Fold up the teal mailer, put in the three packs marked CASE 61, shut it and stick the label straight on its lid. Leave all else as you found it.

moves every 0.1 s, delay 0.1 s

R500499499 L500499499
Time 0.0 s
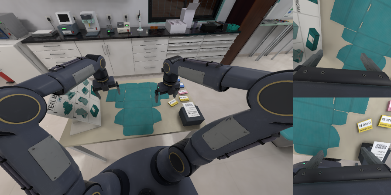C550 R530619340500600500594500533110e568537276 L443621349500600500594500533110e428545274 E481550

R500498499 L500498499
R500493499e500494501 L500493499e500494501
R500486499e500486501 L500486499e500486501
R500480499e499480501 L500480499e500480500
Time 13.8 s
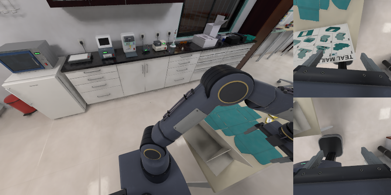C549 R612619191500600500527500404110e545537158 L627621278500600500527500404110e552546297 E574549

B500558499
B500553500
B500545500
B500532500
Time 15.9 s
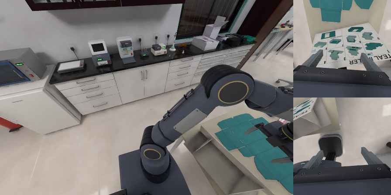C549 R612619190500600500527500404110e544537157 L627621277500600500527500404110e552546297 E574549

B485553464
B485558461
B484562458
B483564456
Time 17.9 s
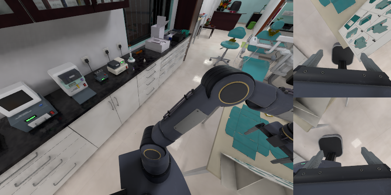C549 R612619190500600500527500404110e545537156 L627621277500600500527500404110e553546295 E574549

B500503498
B501505498
B502509494
B504515491
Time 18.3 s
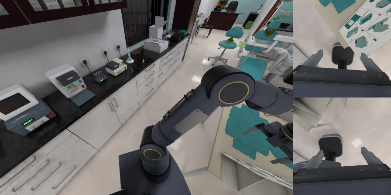C549 R612620190500600500527500404110e545537158 L627621277500600500526500404110e552546297 E574549

B505520488
B507525485
B508529482
B509533479
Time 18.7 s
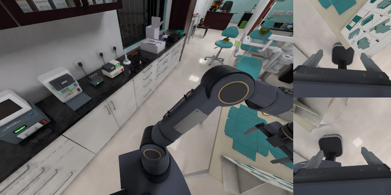C549 R612619190500600500527500404110e545537157 L627621277500600500527500404110e553546296 E574549

B510536477
B511541474
B512545472
B513549470
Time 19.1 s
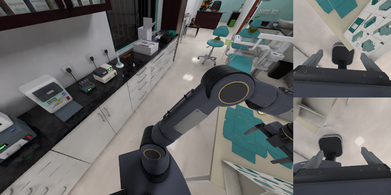C549 R612619190500600500527500404110e545537157 L627621277500600500526500404110e552546296 E574549

B514552468
B516557465
B517559463
B518561462
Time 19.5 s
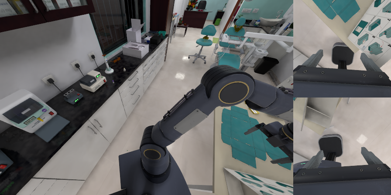C549 R612619190500600500527500404110e545537158 L627621277500600500526500404110e553546297 E574549

B519564459
B519566458
B519567458
B520569457
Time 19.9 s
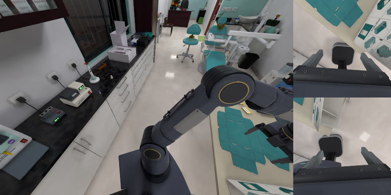C549 R612619190500600500527500404110e545537157 L627621277500600500527500404110e553546296 E574549

B521571455
B521571455
B521572455
B521573455
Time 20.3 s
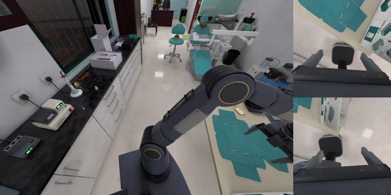C549 R612619190500600500527500404110e545537157 L627621277500600500527500404110e553546296 E574549

B521573455
B521571455
B521571455
B520569457
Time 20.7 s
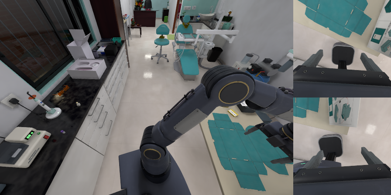C549 R612619190500600500527500404110e545537157 L627621277500600500527500404110e553546296 E574549

B519567458
B518565459
B518564460
B518562462
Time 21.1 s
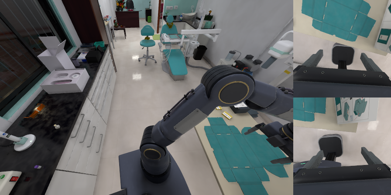C549 R612619190500600500527500404110e545537157 L627621277500600500527500404110e553546296 E574549

B517560463
B516556465
B515554466
B514550469
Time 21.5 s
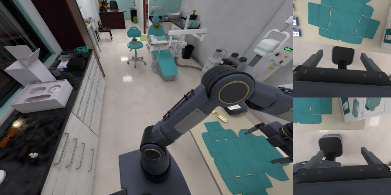C549 R612619190500600500527500404110e545537157 L627621277500600500526500404110e553546296 E574549

B513547471
B511541474
B510538475
B509534479
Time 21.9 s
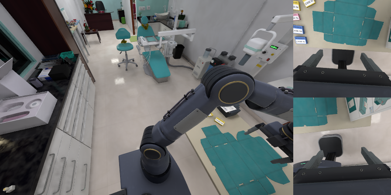C549 R612619190500600500527500404110e545537157 L627621277500600500527500404110e552546296 E574549

B508531481
B507525485
B506521487
B504515490
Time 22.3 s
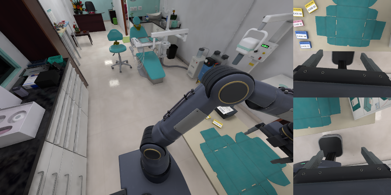C549 R612619190500600500527500404110e545537156 L627621277500600500527500404110e553546296 E574549

B503511493
B501506497
hold
hold
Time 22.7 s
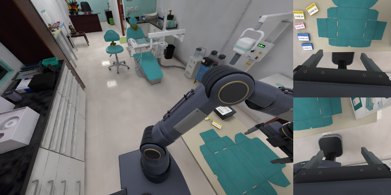C549 R612619190500600500527500404110e545537157 L627621277500600500526500404110e552546296 E574549

hold
hold
hold
hold
